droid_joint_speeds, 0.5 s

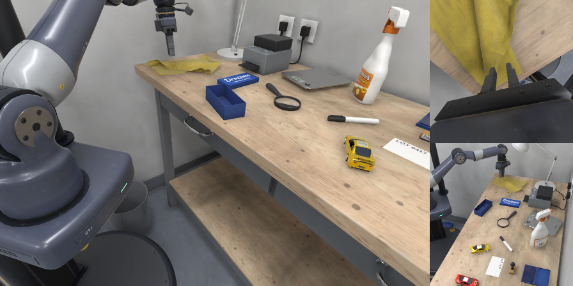R joints -91 63 23 -6 97 57, 74 636 971, 11 -7 -99, 55 -83 12, 24. Torso joints 460. Camera 466 -232 1224, -18 79 -59, 97 25 4

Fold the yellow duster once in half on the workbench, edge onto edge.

[0.40, -0.02, 0.03, 0.18, -0.10, 0.29, 0.78, 0.000]
